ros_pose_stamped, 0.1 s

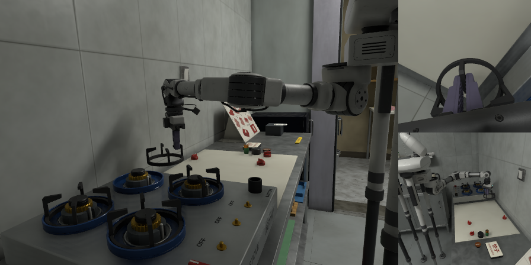R 805 104 152, 1 0 -100, -71 71 -1, 7. Base. Camera 293 923 372, 44 -88 -18, -90 -44 -5
pose: {position: {x: 0.8052, y: 0.1042, z: 0.1525}, orientation: {x: -0.383, y: 0.924, z: -0.002, w: 0.003}}
gripper: {position: 0.0065}
base: {forward: 0.0000, left: 0.0000, turn_left: 0.000}

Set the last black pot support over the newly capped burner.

pose: {position: {x: 0.7960, y: 0.1452, z: 0.1830}, orientation: {x: -0.383, y: 0.924, z: 0.000, w: 0.006}}
gripper: {position: 0.0004}
